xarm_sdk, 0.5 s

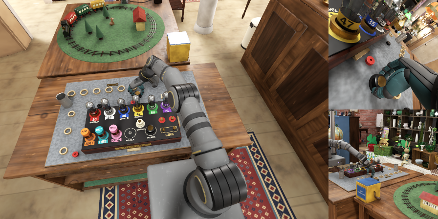R 597 210 31, 0 0 -100, 1 100 0, 34, tips 13 15 104, 18 62 106, 4 62 105. Base. Head -9 56. Camera 10 149 725, 55 -8 -83, -15 -99 0
arm.set_servo_cartesian([597.3, 210.1, 30.9, 179.9, 0.1, 179.7])
arm.set_gripper_position(356)
arm.move_thumb(13.1, 15.4, 104.5)
arm.move_index(17.9, 61.6, 105.6)
arm.move_middle(3.8, 61.8, 105.0)
base.move(0.0, 0.0, 0.0)
head.move(-8.6, 56.2)

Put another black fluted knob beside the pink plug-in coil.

arm.set_servo_cartesian([597.6, 209.6, 65.8, 179.9, 0.1, 179.7])
arm.set_gripper_position(166)
arm.move_thumb(13.5, 26.1, 102.7)
arm.move_index(17.1, 53.5, 103.9)
arm.move_middle(3.7, 58.2, 104.3)
base.move(0.0, 0.1, 0.0)
